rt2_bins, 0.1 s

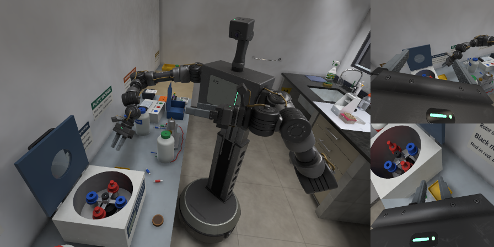R 652 -281 243, 68 15 -72, 20 -98 -2, 30. L 547 158 643, 41 -91 -7, -87 -37 -32, 110. Base. Camera 962 503 940, -61 -57 -56, -71 70 7

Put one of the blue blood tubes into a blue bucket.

0 116 112 129 128 129 119 186 128 128 128 128 128 128 0 128 128 128
